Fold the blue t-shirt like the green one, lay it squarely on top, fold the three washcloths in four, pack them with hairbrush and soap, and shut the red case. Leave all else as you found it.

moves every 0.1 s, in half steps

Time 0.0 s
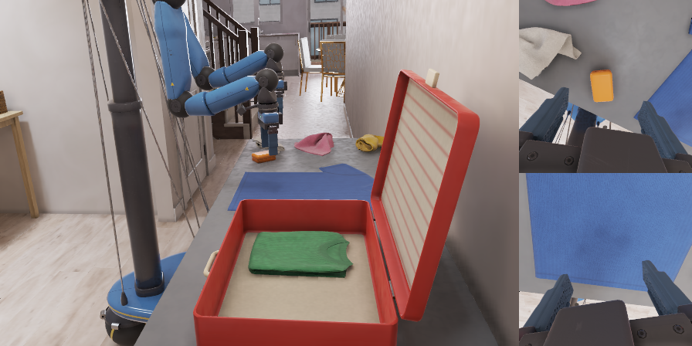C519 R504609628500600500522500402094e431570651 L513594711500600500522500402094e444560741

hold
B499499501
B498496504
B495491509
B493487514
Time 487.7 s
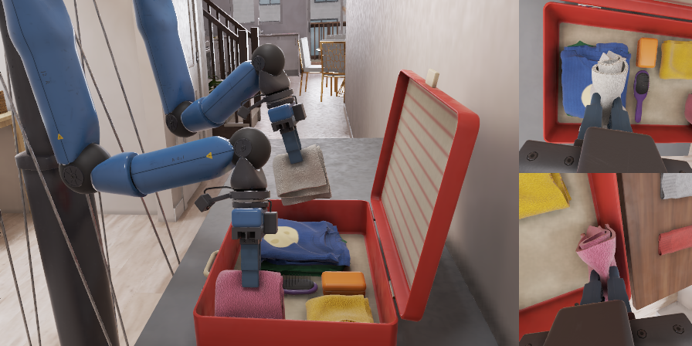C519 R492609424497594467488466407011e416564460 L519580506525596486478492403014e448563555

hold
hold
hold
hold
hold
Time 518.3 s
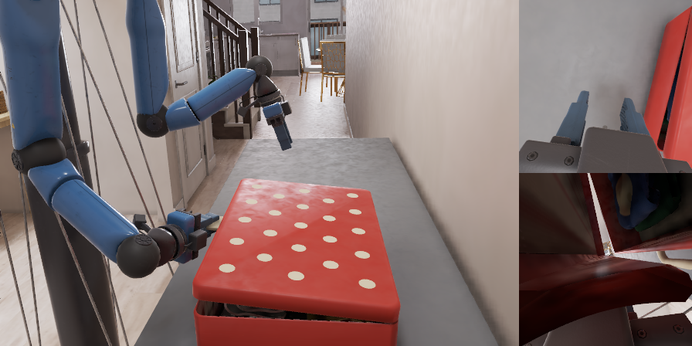C519 R471606484548513587486599492014e387562477 L517591577531595496489500401044e426565565

R500512497495498496506
R500512497496500498500
R500512497495500496500
R500512497
R500510497496500498500
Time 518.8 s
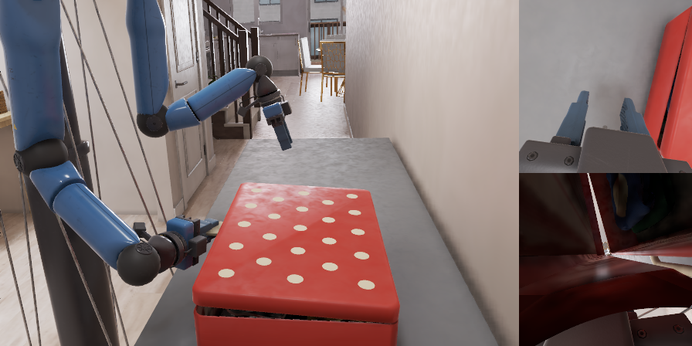C519 R470609484548512587489599492014e388562476 L517591577531595496489500401044e426565565

R500510497495500496500
R500512497495500496500
R500512497
R500512497496500498500
R500514497495500496500
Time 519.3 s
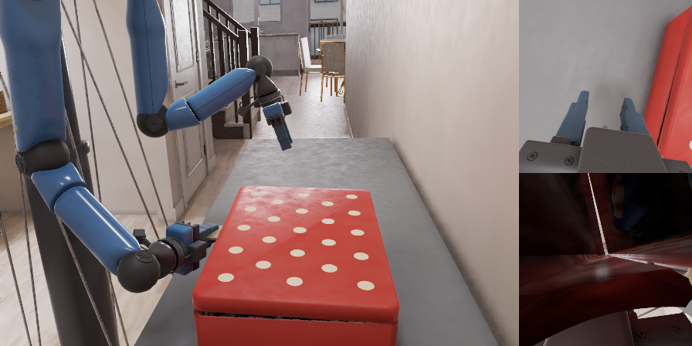C519 R470612484548511587493599492014e389562475 L517591577531595496489500401044e426565565

R500514497495500496500
R502512496
R502508496496500498500
R502506496496500498500
R500508497496500498500
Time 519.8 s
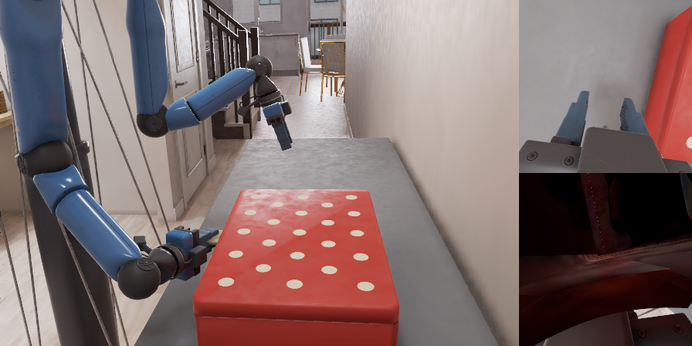C519 R470614484548510587496600491014e391563474 L517591577531595496489500401044e426565565

R502510499
R500500500498500501500
hold
hold
hold
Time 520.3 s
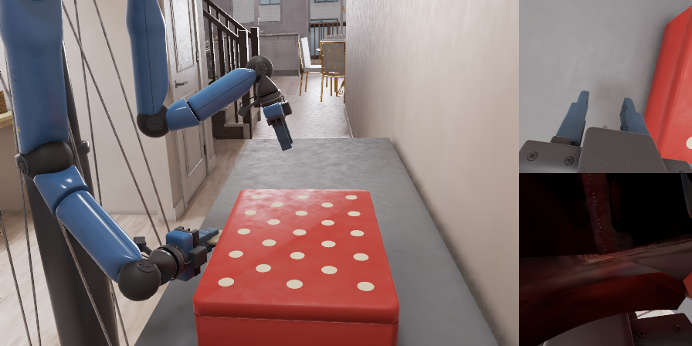C519 R470614484548509587496600492014e391563474 L518591577531595496489500401044e426565565

R500500500496500501500
hold
R502502499496500501522
hold
hold
R500502500496500501500
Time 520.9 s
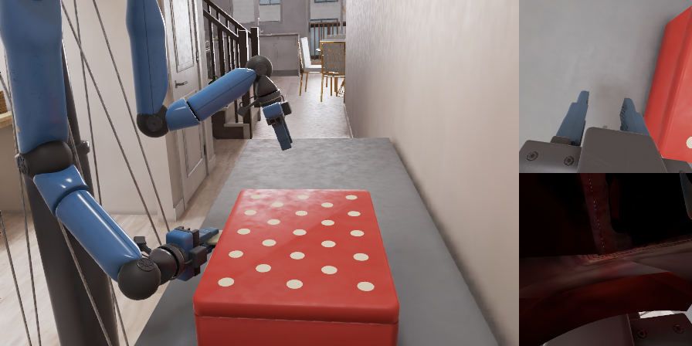C519 R470614484548510587496600491025e391563474 L517591577531595496489500401044e426565565

R500500500
hold
hold
hold
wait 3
R499500498
